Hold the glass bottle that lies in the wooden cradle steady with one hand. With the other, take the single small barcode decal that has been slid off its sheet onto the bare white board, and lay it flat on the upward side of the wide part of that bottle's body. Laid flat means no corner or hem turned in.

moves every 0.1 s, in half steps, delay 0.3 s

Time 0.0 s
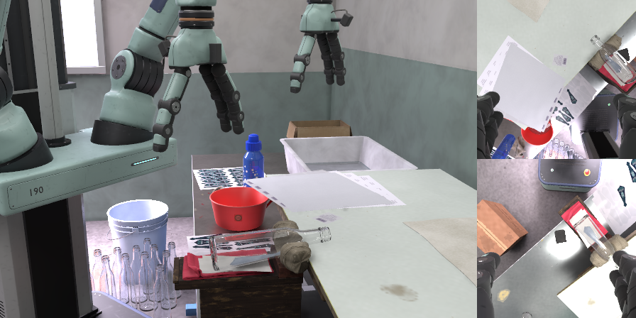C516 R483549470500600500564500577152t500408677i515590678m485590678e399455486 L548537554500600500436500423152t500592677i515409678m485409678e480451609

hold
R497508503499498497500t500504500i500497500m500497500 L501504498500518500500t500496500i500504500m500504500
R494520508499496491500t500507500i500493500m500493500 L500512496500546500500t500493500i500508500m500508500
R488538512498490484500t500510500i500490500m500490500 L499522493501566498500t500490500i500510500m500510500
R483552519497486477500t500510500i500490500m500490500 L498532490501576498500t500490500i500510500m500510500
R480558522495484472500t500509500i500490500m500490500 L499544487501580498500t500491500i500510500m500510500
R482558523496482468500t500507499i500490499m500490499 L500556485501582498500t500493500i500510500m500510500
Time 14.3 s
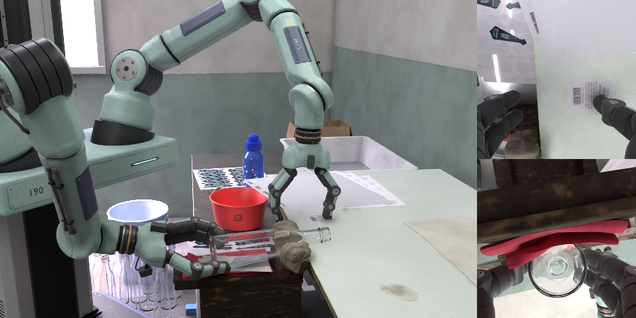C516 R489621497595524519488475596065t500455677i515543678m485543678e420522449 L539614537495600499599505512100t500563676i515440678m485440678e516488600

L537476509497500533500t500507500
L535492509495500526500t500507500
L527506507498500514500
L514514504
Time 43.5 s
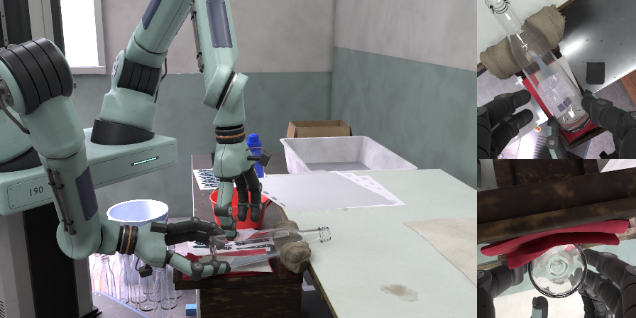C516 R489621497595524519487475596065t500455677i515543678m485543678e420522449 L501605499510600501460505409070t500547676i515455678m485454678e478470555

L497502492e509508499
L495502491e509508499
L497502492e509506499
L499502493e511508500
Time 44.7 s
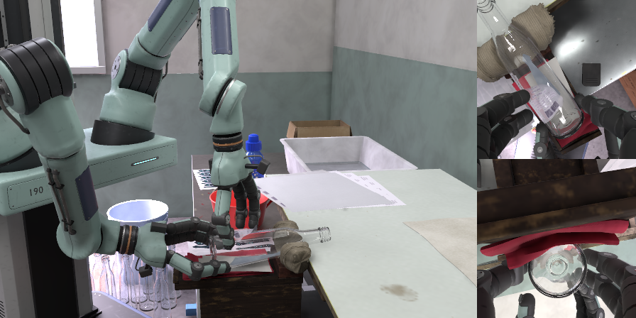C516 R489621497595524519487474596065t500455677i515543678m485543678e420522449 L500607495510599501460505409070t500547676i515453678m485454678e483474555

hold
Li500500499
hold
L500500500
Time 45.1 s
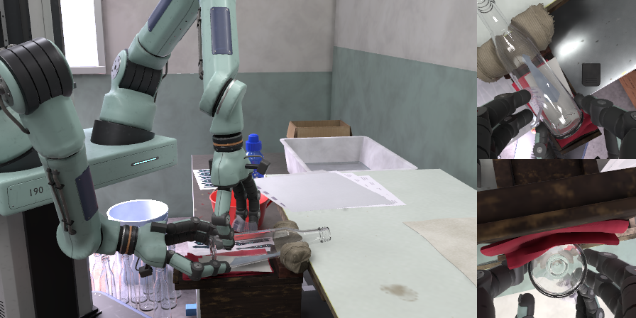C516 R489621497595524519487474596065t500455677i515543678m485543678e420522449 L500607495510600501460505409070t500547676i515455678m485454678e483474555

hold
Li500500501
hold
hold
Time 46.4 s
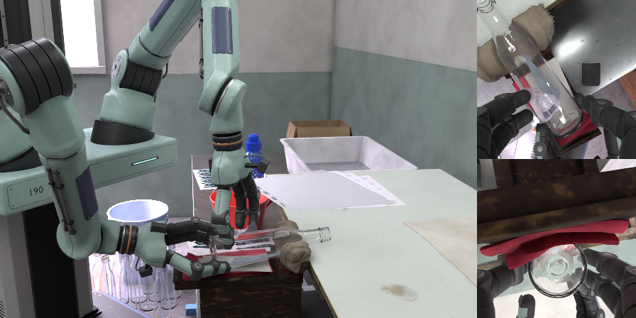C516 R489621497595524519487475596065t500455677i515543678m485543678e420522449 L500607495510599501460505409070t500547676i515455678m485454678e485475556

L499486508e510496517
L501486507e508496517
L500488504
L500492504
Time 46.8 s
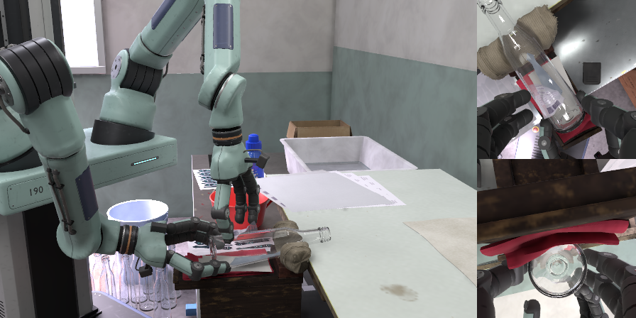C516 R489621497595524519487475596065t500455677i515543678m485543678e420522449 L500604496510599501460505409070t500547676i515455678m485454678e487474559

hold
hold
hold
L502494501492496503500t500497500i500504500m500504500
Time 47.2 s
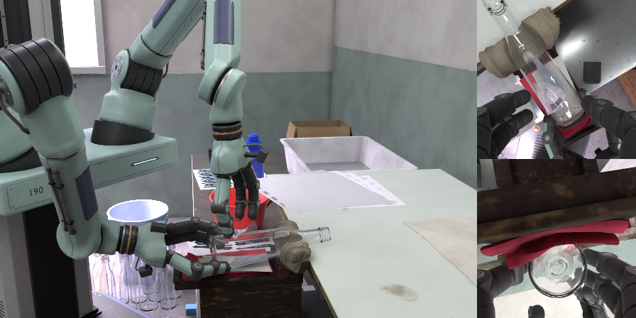C516 R489621497595524519487474596065t500455677i515543678m485543678e420522449 L499602497510600501460505409070t500547676i515455678m485454678e488473562

L503488503483490504500t500493500i500507500m500507500
L504486506477488503500t500490500i500510500m500510500
L504488506474486504500t500489500i500511500m500511500
L507488505474486504500t500489500i500512500m500511500
L508488506472486503500t500489500i500512500m500512500
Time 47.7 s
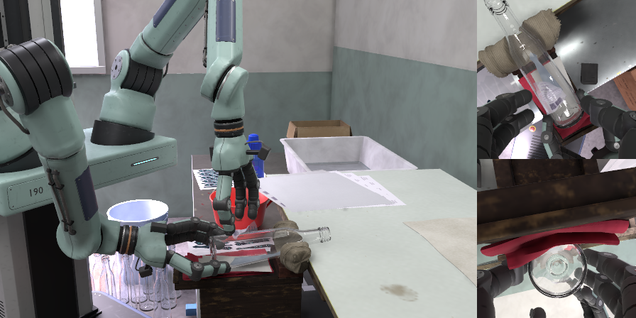C516 R489621497595524519487474596065t500455677i515543678m485543678e420522449 L500601498509600495463499407064t500544677i515458679m485458678e489471565

L508490508472486503500t500489500i500512500m500512500
L507494509473486506500t500489500i500507500m500512500
L507494509473486506500t500495500i500506500m500505500
L507496509472486503500t500499500i500502500
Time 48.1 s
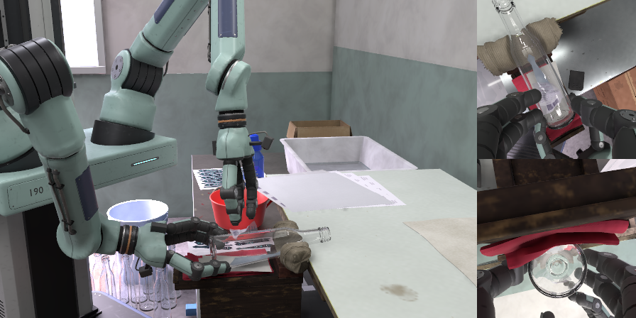C516 R489621497595524519487475596065t500455677i515543678m485543678e420522449 L501598498508597478472480406036t500530677i515471679m485471678e489466574

L506498511472486503500t500497499i500505499m500503499
L506498511472486503500t500498500i500503500m500502500
L508498512474486504500t500498499i500502499m500502499
L509500510474486504500t500496499i500504499m500504499
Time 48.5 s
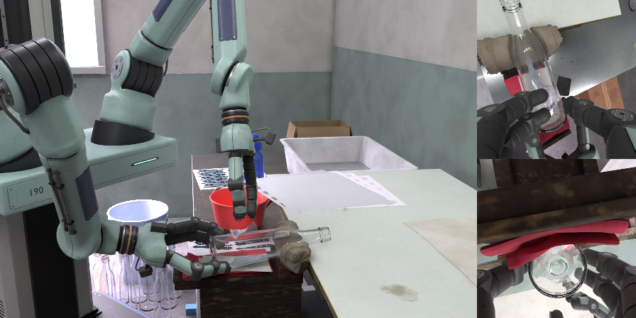C516 R489621497595524519487475596065t500455677i515543678m485543678e420522449 L503597500508591460483461409019t500521677i515480679m485480678e486462578

L512504512472484503500t500500501i500500499m500501500
L512506512472486503500i500499501m500499501
L509510508482490501500t500501501i500498501
L507512505491494501500m500499500
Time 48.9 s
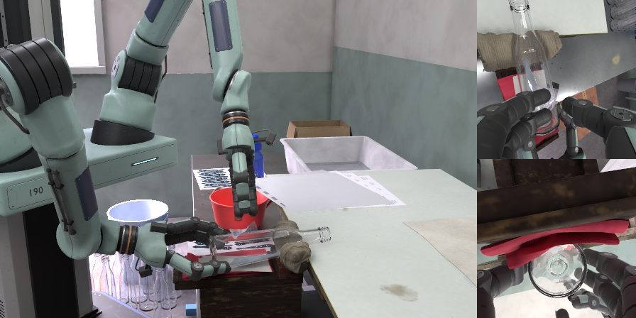C516 R489621497595524519487475596065t500455677i515543678m485543678e420522449 L504597502510582444493444417013t500519676i515483678m485483677e479459574

hold
hold
hold
L496508500494496493500t500497500i500503500m500503500
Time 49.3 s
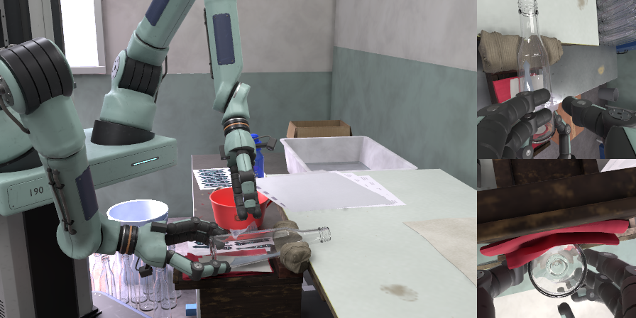C516 R489621497595524519487475596065t500455677i515543678m485543678e420522449 L506598503513574434500434425014t500519677i515482678m485482678e481462570

L496516500488492488500t500496499i500503499m500502500
L499520502487492490500t500498500i500502500m500501500
L503518503487496494500t500496500i500504500m500503500
L502516501t500495500i500505500m500505500
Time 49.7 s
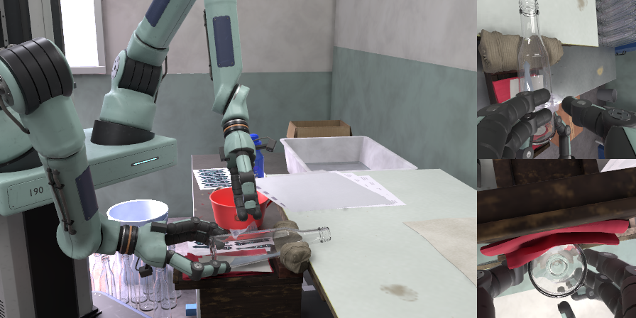C516 R489621497595524519487475596065t500455677i515543678m485543678e420522449 L506599503515573433500432426013t500518677i515483678m485483678e480463568

L500514496t500495500i500505500
L500510496498500499500t500495500i500505500m500505500
L501506498500500500500t500495500i500505500m500505500
L500502496513500501500t500495500i500505500m500505500
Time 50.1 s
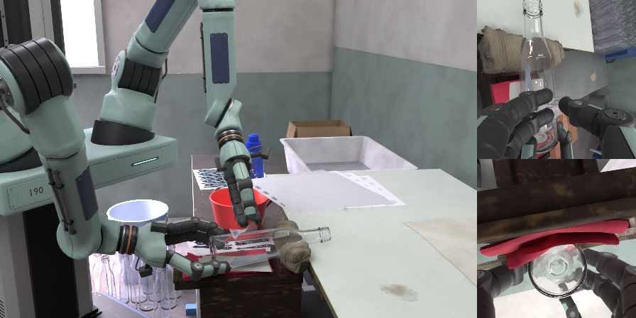C516 R489621497595524519487475596065t500455677i515543678m485543678e420522449 L506603504521566428499427432004t500513677i515487678m485486678e482469561

L499500491527498503500t500495500i500506500m500505500
L500498489535496504500m500505500
L500498489538496503500t500496498i500503498m500503499e441470490
L500500489538496503500t500492497i500506497m500505498e447478486
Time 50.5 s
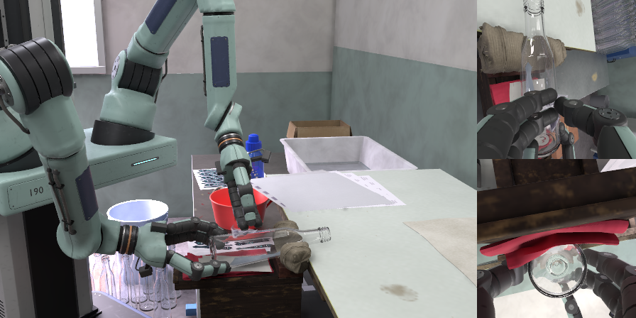C516 R489621497595524519487475596065t500455677i515543678m485543678e420522449 L506605502521570432500430428000t500507677i515493679m485493678e478467559

L500500489538496503500t500490496i500508497m500507497e466488492
L502500490536496502500t500495497i500504498m500504498e493496501
L502500490533496503500t500503499i500496500m500498499e518504510
L505502489532496503500t500503500i500498500m500499500e535512511
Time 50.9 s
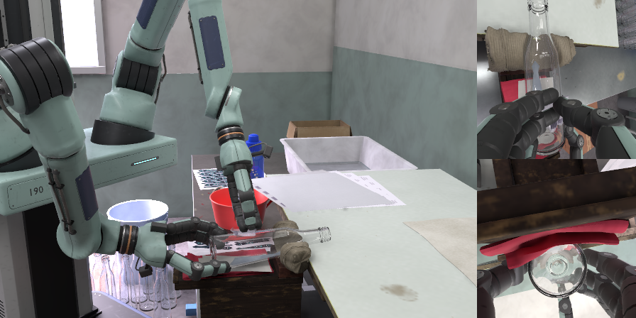C516 R489621497595524519487475596065t500455677i515543678m485543678e420522449 L506605501520584450503448414000t500506677i515494678m485494679e470463558

L505502489534498502500t500506500i500494500m500495500e539520501
L505502489534498502500t500504500i500497500m500497500
L500504489535496504500t500506500i500495500m500493500e531536478
L500506489535496504500t500502500i500498500m500494501e530544471
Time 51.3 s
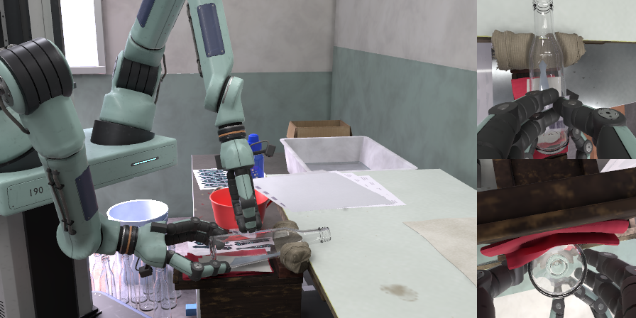C516 R489621497595524519488474596065t500455677i515543678m485543678e420522449 L507605499519595475506473404000t500507676i515493678m485494678e474465559

L500506489536498502500t500505500i500495500m500491501e526550465
L500508489534498502500t500503500i500497500m500492502e521554461
L501508492532498503500t500507500i500494500m500488502e519556460
L501508494529498504500t500508501i500494500m500487502e518556462
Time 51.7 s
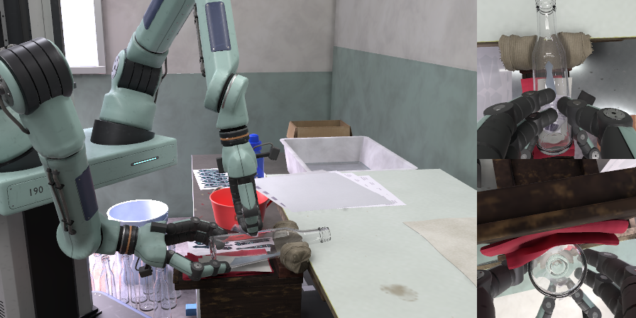C516 R489621497595524519488475596065t500455677i515543678m485543678e420522449 L507605497517598497509495401000t500512676i515489678m485490677e479470556

L500510496527498503500m500488501e517552466
L501508498521498502500t500502500m500496500e514544473
L501504498511500500500m500503500e506524485
L500500500m500502500
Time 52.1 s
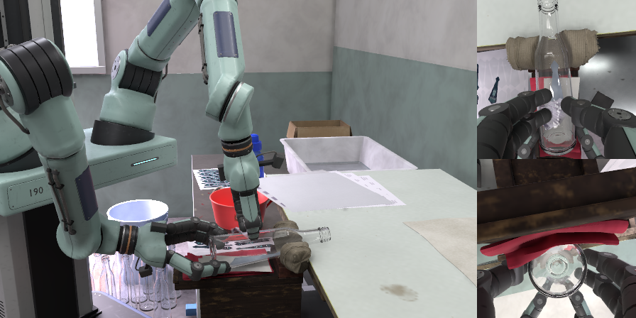C516 R489621497595524519487475596065t500455677i515543678m485543678e420522449 L507606496515597519511518402015t500519676i515484678m485480678e483481548

L500494500t500497499i500502499m500502499e505500504
L499490497t500496499i500503499m500502499e508502506
L499484497t500499500i500501500e509500508
L498480495t500504500i500496500m500500501e508498508
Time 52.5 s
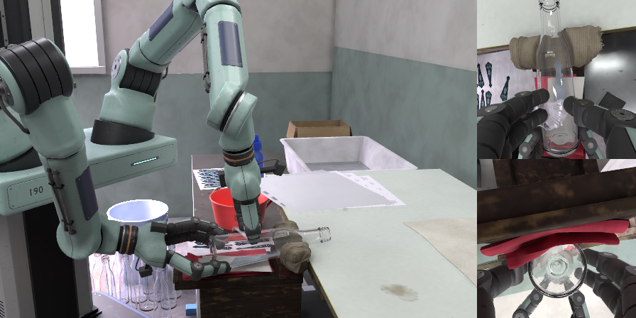C516 R489621497595524519487475596065t500455677i515543678m485543678e420522449 L507607495514595529511527404020t500521676i515481678m485476679e485487545

L497476492t500509501i500492501m500497500e506496507
L495476491t500504501i500496501m500500501e504496506
L496480494t500505501i500495501m500497500e507500505
L497486497t500505500i500495500m500496500e507502505
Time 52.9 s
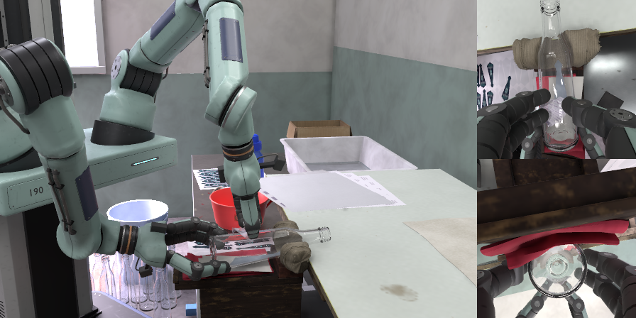C516 R489621497595524519487475596065t500455677i515543678m485543678e420522449 L507604495514595529511527404017t500520676i515482677m485478678e487487547

Le506502502
Lm500497500
hold
hold
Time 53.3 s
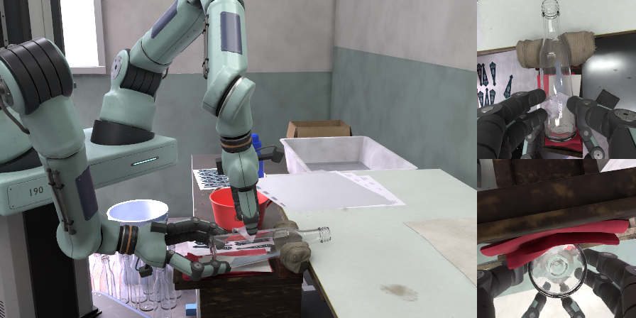C516 R489621497595524519487475596065t500455677i515543678m485543678e420522449 L506600493514595529511527404030t500527677i515475678m485475678e488486548

hold
hold
hold
L500494500i500499500
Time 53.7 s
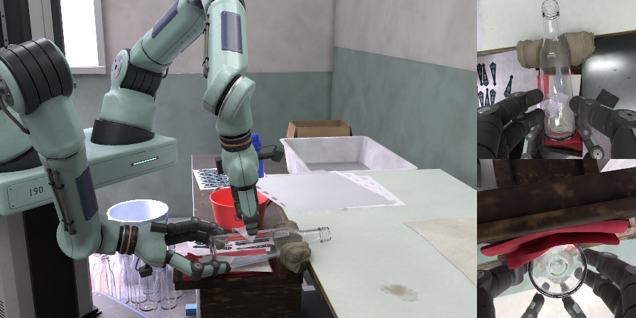C516 R489621497595524519487475596065t500455677i515543678m485543678e420522449 L506600493514595529511527404035t500530677i515472678m485472678e488486548

L500490500500506500500t500504500i500496500m500496500e511502509
L497484503499528506500t500507500i500492500m500492500e526500526
L496484505498552510500t500510500i500490500m500490500e531492539
L495482507497568512500t500509500i500491500m500491500
L492486509496574514500
L491490511496576515500
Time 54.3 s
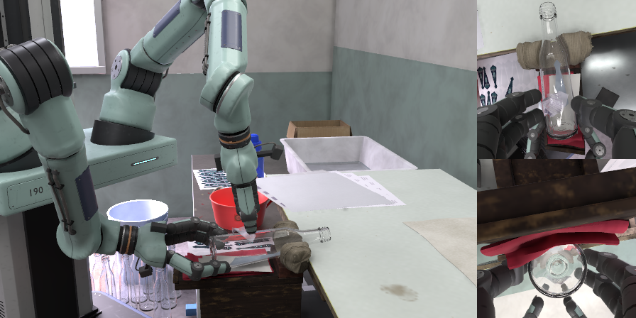C516 R489621497595524519487474596065t500455677i515543678m485543678e420522449 L506598493515595527502527404042t500533677i515469678m485469678e491486551

L490492513496576515500
L490494513496576515500
L489496515496576514500
L489496515496574514500
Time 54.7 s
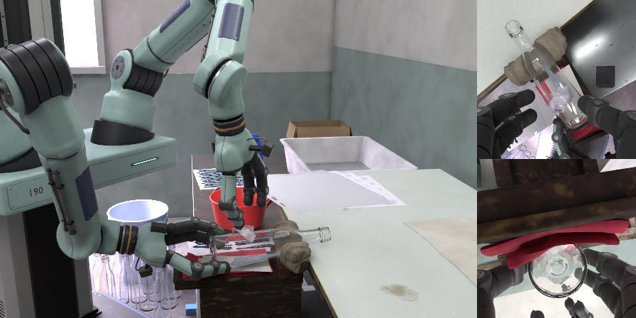C516 R489621497595524519487474596065t500455677i515543678m485543678e420522449 L504595495517597514445522419059t500542677i515460678m485460678e499483564

L487496514496570514500e543518553
L493496512498548510500
L497498507498522506500
L498500499499504502500
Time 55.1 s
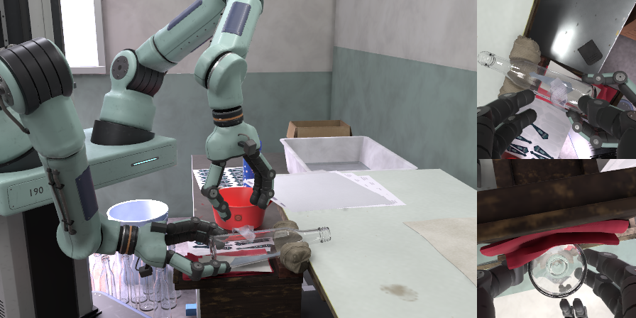C516 R489621497595524519487474596065t500455677i515543678m485543678e420522449 L502594497513599504412514454059t500542677i515460678m485460678e505484572

hold
hold
L503502497507494503500
L508504492517488507500
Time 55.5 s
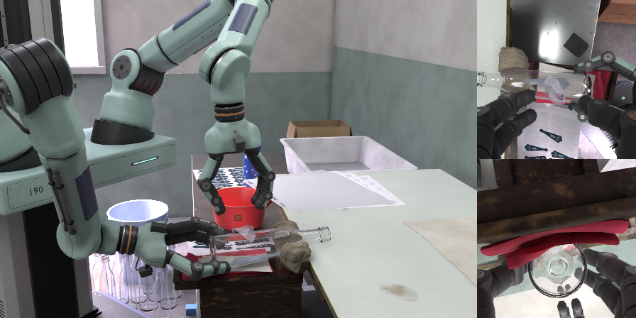C516 R489621497595524519487475596065t500455677i515543678m485543678e420522449 L500593499510600500404509474059t500542677i515460678m485460678e509486577

L508506486522482509500
L510506487524480510500
L510504487524480510500
L509506489524480510500
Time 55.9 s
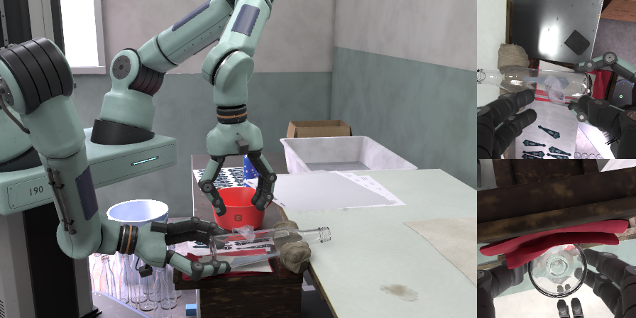C516 R489621497595524519488475596065t500455677i515543678m485543678e420522449 L501594498507600506405508471059t500542677i515460678m485460678e509488574

L507506488524480510500
L507506488524482510500e502568455
L507504490518486508500e523590473
L505506493515490506500e529596488
